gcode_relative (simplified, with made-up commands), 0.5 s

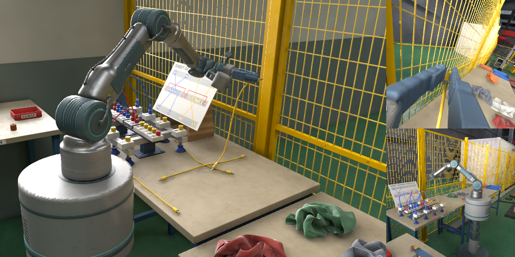R 761 155 1260, 70 -71 -9, -71 -70 -1, 11. Base. Camera -186 -1114 1599, 44 83 -34, 89 -45 4

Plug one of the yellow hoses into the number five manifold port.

G91 G1 X-104.1 Y74.4 Z39.6 A15.2 B14.8 C2.4 S0.0
